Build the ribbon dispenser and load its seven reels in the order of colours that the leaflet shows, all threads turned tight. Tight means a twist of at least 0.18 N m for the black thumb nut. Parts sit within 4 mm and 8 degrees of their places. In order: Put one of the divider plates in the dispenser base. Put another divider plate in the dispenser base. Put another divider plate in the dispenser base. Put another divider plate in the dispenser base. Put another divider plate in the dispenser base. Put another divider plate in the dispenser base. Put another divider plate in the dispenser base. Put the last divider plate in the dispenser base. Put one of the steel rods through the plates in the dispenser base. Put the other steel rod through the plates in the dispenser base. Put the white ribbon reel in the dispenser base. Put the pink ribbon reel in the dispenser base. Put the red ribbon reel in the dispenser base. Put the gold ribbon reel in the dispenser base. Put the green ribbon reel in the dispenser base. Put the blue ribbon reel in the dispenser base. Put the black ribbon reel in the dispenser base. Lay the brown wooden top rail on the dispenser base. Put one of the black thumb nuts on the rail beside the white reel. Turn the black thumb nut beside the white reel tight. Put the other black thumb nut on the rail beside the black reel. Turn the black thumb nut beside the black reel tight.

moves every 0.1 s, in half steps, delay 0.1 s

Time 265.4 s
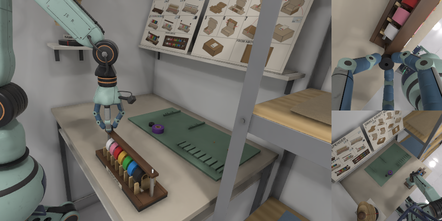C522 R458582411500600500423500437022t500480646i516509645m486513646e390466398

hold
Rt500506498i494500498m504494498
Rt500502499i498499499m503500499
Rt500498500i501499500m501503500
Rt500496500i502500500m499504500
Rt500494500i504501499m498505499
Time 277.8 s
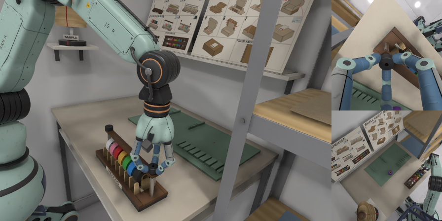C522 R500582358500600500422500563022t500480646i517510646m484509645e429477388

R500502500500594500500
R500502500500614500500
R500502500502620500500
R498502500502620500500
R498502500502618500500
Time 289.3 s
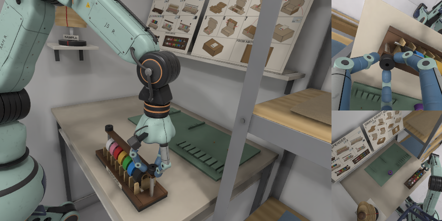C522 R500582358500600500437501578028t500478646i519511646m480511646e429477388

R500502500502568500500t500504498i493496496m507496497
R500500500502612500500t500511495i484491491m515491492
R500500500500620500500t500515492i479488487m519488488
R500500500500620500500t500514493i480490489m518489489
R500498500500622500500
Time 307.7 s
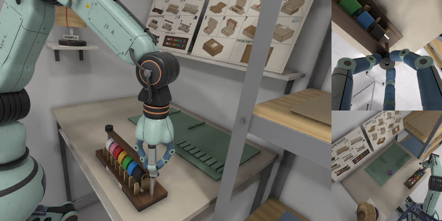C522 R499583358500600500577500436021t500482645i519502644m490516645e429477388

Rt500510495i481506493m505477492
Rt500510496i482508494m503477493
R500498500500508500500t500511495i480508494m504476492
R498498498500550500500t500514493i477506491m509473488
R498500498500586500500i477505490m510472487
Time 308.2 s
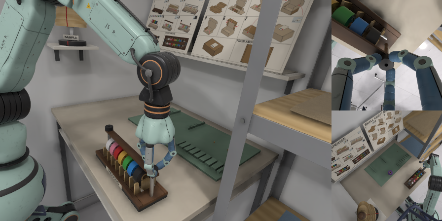C522 R500583358500600500569500428021t500481646i517503645m488515645e429477388

R498500498500566500500t501515492i477506490
R496500500500526500500t501516492m509472488
Rt501518491i481499491m510471487
Rt501521489i488491493m510470485
Rt501520490i496487497
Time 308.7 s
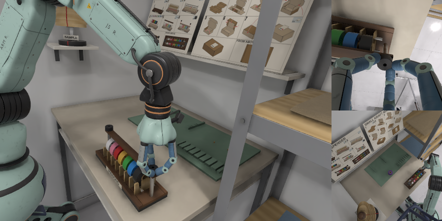C522 R500583357500600500534500406020t500479646i503516641m490514645e430477388

R496498502i498487497m509470486
R500498500t500515493i496494498m509478490
Rt500506498i499497499m503494498
Rt500500499i500502500m499501500
Rt500498500i502503500m497502500
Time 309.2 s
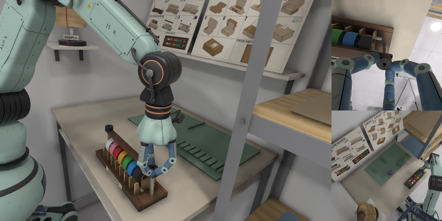C522 R500583357500600500534500406021t500477646i504515642m490514645e430477388

Rt500496500i504503500m495502500
hold
Rt500498500i503501500m497501500
Ri507499502m495500501
R500498500i511497503m494498501
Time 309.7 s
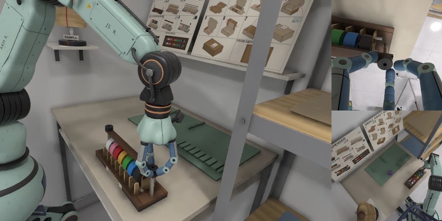C522 R500582358500600500534500406030t500474646i508518642m485517645e430477388

R500486500i512497504m494498501
R500472500i510497503m495498501
R498466500
R500468500i504499501
R500480500
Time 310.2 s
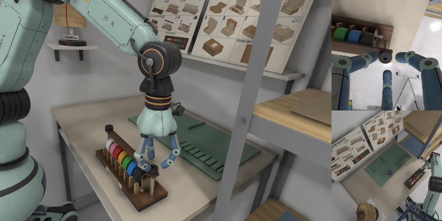C522 R500577358500600500534500406036t500474646i521514646m478514646e428476389

hold
Rm499500500
hold
R500502500
R498512502
R494522504
R496518502
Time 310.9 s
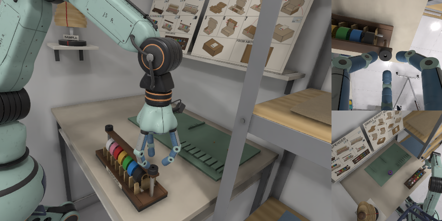C522 R500576358500600500534500406037t500474646i523514647m477514647e427476389

hold
R500500500
hold
R500502500
R500518500
R500530500
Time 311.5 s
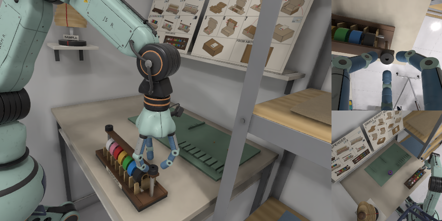C522 R499579358500600500534500406037t500474646i523514647m477514647e428476389

R500524500
hold
hold
hold
R500498500500454500500
R500498500500408500500
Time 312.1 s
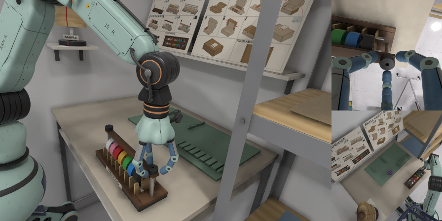C522 R499583358500600500534500406037t500474646i523514647m477514647e429477388

R500498500500392500500
R500498498498390500500
R500498498498390500500
R500500500500392500500
R500500500500390500500
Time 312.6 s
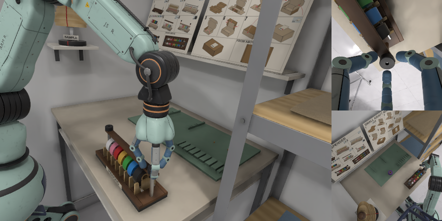C522 R499582358501600500596499472037t500474646i523514647m477514647e429477388

R500500500498390500500
R500500500498390502500
R500500500498390502500
R502500500500390500500
R502500500500390500500
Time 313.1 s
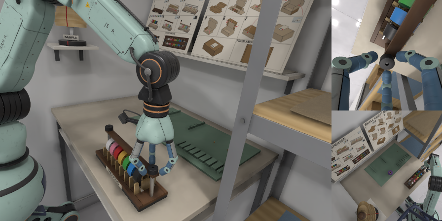C522 R499582358500600500574500568037t500474646i523514647m477514647e429477388

R500500500498392500500
R500500500498392500500t500504500i496497500m504497500
R500500500500390500500
R500500500500390500500t500504500i496497500
R500502500498390500500t500504500i496498500m504498500
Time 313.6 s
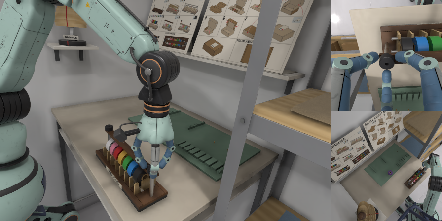C522 R500582358500600500480500598032t500476646i521512647m479512647e429477388

R500502500498404500500t500506498i491495496m509495496
R500500500500478500500t500502500i498499500m502499500
R500500500500560500500t500505498i492495496m508496496
R500500500500598500500t500510496i487491493m513493493
R500500500502604500500t500512494i484491491m515490491
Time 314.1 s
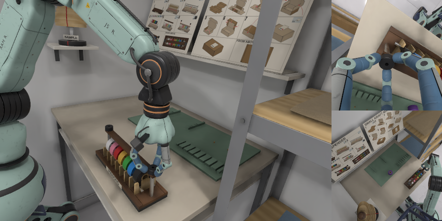C522 R500583358500600500445500584024t500480646i517510646m483511646e429477388

R500498500502606500500t500511495i484495492m512489493
R500498500500606500500i483499493m509486493
R502498500500606500500i482503494m507482494
R502498500500600498500i482505494m505479493
R502498498500562498500i483507495m504478494
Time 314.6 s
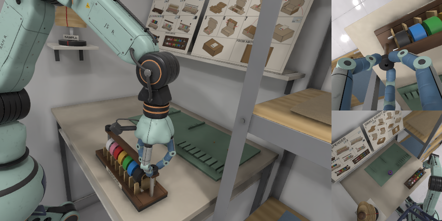C522 R499583358500600500538500592021t500481645i517502645m488516645e429477388

R502498498500524500500t500509496i484509496
R504498498i485510496m503478494
Rt501508496i487508496m503479494
Rt501508497i490504497m502481495
R502498498t501509496
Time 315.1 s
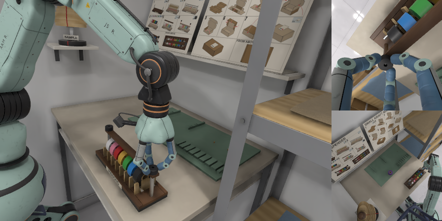C522 R499583359500600500562500578021t500480646i514508645m489516645e429477388

R500496500t500507497i493500497m504488496
Rt500503498i500497499m501496499
Rt500500499i504498500m499501500
Rt500498499i505499500m497502500
Rt500496500i506500500m495502500
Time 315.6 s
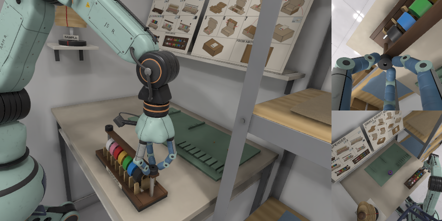C522 R499582359500600500563500578023t500478646i512512645m489517645e429477389

Rt500494501i509501501m492501501
Rt500496501m490497501
Rm493496501
R500498502i503501501
R500486502
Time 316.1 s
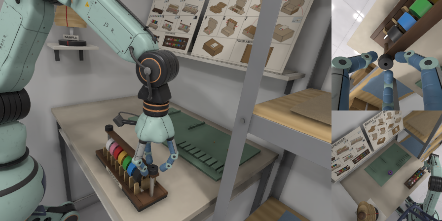C522 R499582358500600500562500578036t500473646i522513646m478516646e429477389

R498472500m499499500
R498466500
R500468500
R500482500
hold
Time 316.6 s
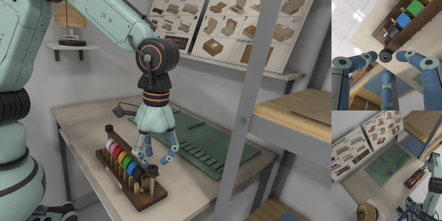C522 R499575359500600500562500578038t500473646i523513646m477514646e426475390

hold
R502514496
R503526494
R504520496
hold
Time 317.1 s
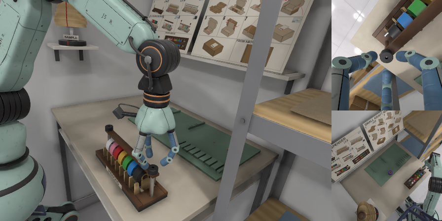C522 R499577358500600500562500578038t500473646i523513646m477514646e427476389

hold
R500518502
R500532500
R500524500
hold
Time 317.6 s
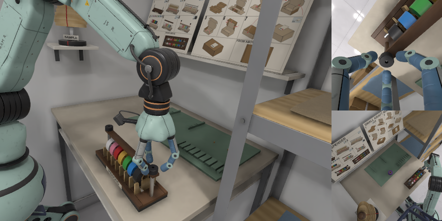C522 R499582358500600500562500578038t500473646i523513646m477514646e429477388

hold
hold
R500500500500456500500
R500498500500412500500
R502498500500398500500
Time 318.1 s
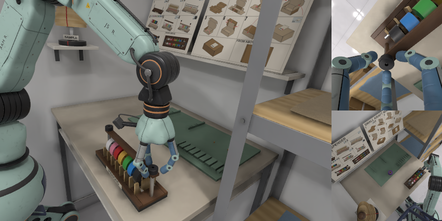C522 R499583358500600500552500586038t500473646i523513646m477514646e429477388

R502498500500394500500t500505500i496498500m504498500
R500500500498394500500
R500500500498396500500i496498500m504498500
R500502500498396500500t500504500i496498500m504497500
R500502500500410500500t500503499i496498499m504498499
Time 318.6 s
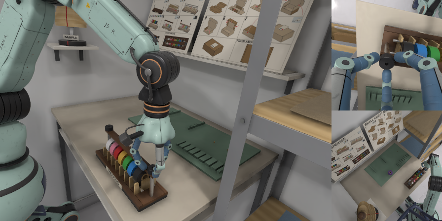C522 R500582358500600500458500591030t500478646i520512646m480512646e429477388

R500500500500482500500t500511496i487492494m513492494
R500500500500560500500t500503499i496497499m503498499
R500500500500598500500t500508497i490493495m510494495
R500500500502606500500t500513494i482492491m515489491
R500500500502604500500t500513494i482495491m513488492
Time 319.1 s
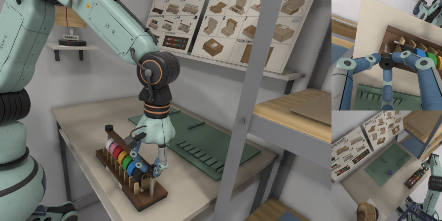C522 R500583358500600500462500592023t500480646i518507646m485512646e429477388

R500498500500606500500t500511495i483499493m509486493
R500498502500606500500t500509496i483504494m506483494
R500498502500598500500i484507495m503481494
R502498500500564498500t500508497i487508497m502481495
Ri488509497
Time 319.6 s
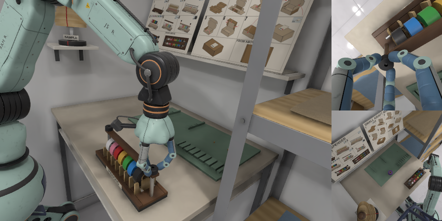C522 R499583358500600500554500584021t500481646i517502644m488516645e429477388

R502500498500504500500i491504497
Rm501482496
R502500496i497497499
R502500496500508500500t500509496i499496499m500484497
R502500496502548500500
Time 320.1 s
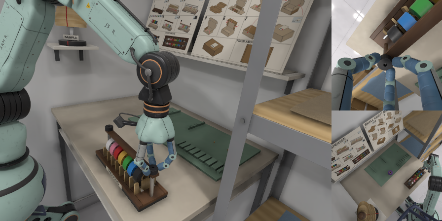C522 R499583359500600499562500579022t500479647i511513644m489515645e429477388

R500500496502584498500i499496499m499485497
R498500498500566500500i496497498
R498500500500526500500t500510496i492497497m503486496
Rt500510495i488496495m508488494
Rt500511495m509487494
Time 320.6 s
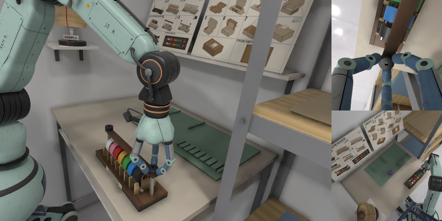C522 R500583358500600500589500545023t500480646i516510646m483510646e429477388

R498500500500508500500t500513494i486495494m511486492
R498500500500550500500t500517491i480491489m518483487
R498500500500584500500t500518491i479491489
R500500500500566500500m517481487
Ri478496489m517478486
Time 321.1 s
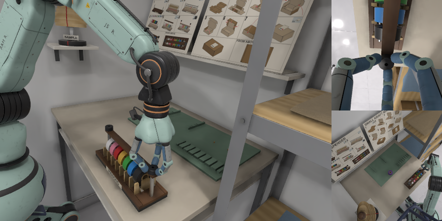C522 R500583358501600500599499515021t500481645i517506645m485512646e429477388

Ri477497489m516476486
R498500500500502500500
Ri477498489m515476486
R500500500500510500500m516480487
R500500500502550500500
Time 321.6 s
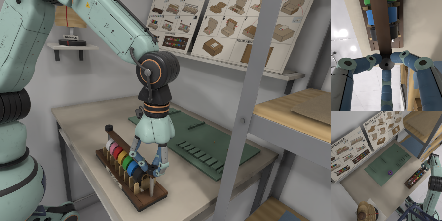C522 R499583358501600500600499504021t500482645i517506645m483509646e429477388

R500500500502584500500t500516492i477499489
R500500502500566500500
R500500500500528500500i476502490m514478487
hold
Ri477504490m515476486
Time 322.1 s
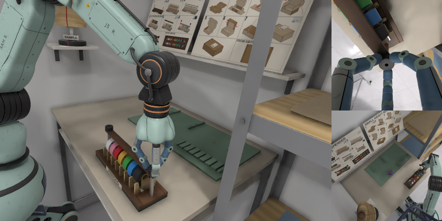C522 R500583358500600500592500461021t500482645i517505645m484512646e429477388

R502500498500506500500t500514493i476504490m519483487
R502500498500532500500t500513493m519484488
R502500498500554500500
R502500498500542500500t500512494i476505490m518484488
Rt500510495m521491488
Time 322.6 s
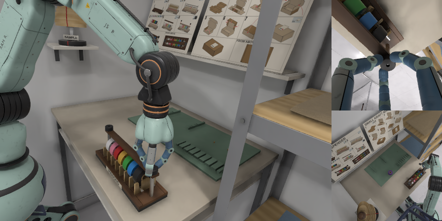C522 R499583359500600500582500443020t500485644i517505645m480502645e429477388

Rt500507497i477505491m519501492
R505500494498502498500t500506497i479505492m517504494
Rt500505498i480505493m516505495
Rt500504498i481505493m516506495
R505500494t500503499i482505494m516507496
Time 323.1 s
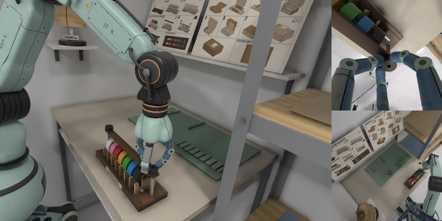C522 R499583359500600500578500437018t500486644i517505645m482497643e429477389

R502498498t500502499m516508496
R500496500i488499496m511503497
R502498500500500500500t500501500i495500499m504501499
Rt500498500i501499499m499499499
R502498498t500496500i503501499m498500499
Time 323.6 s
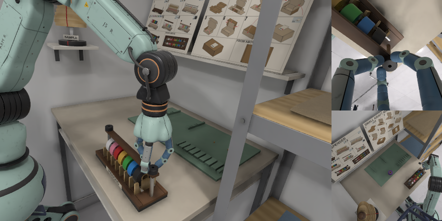C522 R498582359500600500577500437019t500486644i518505646m481499644e428476389

Rt500494500i504503499m496502499
Rt500489501i507508500m492509501
Rt500490502i506508501m494514502
Rt500492502i504506501m497513502
Ri501503501m500508502
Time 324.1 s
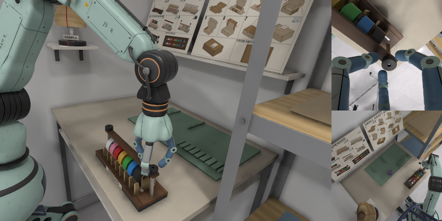C522 R499582359500600500577500437038t500474645i525512646m474508645e428476389

Rt500498501m501504501
hold
hold
R504502496
R505504492
R505504494
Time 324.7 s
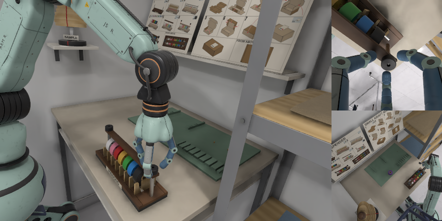C522 R499582359500600500577500437042t500471646i525514646m475514646e428476389

hold
hold
Rt500506500i495498500m505498500
Rt500503499i497499499m503499499
Rt500512496i485492494m515492494
Rt500521490i473485485m526485485
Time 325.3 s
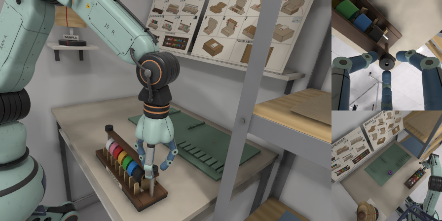C522 R500583358500600500577500437035t500475646i523513646m477513646e429477388

Rt500527486i467481478m532481478
Ri472484480
hold
Rm527483480
hold
Ri472486480
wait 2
R500498500500516500500
R500498500500532500500
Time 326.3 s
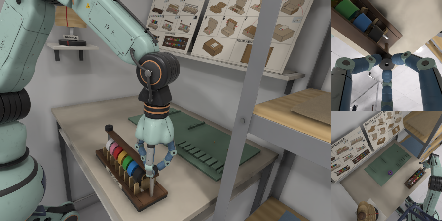C522 R500583358500600500578500437021t500481644i516509643m484510643e429477388

R500498500500538500500
R500498500500538500500
R500498500500538500500i470490480m524479480
R500498500500538500500
R500498502500538498500i468492481m522476481
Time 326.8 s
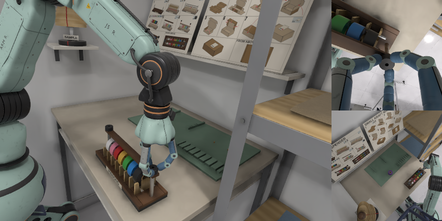C522 R500583358500600500554500416021t500482644i518505643m487513643e429477388

R500498502500536498500
R500498500500522500500i468494480m522475480
R500498500
Ri466496480m520473481
hold
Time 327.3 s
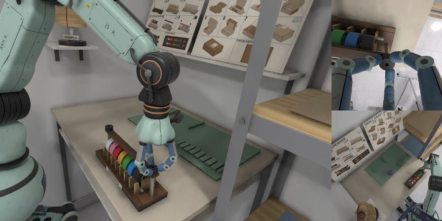C522 R500583358500600500533500406021t500482644i518504643m488514643e429477388

Ri466497480m520472480
Ri466498480m520471480
Rt501521488m520470479
hold
hold
R500496500t501521488i466498480m520470479
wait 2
Rt501517491i473494484m520479483
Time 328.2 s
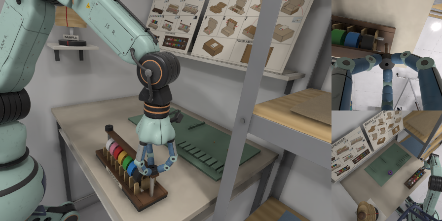C522 R500583358500600500534500406020t500482644i516508644m485510644e429477388

Rt500506497i491498496m507493496
R500498502500504500500t500499500i501499500m500502500
Rt500497500i503501500m498502500
Rt500496500i504502500m496502500
hold
Ri502501500
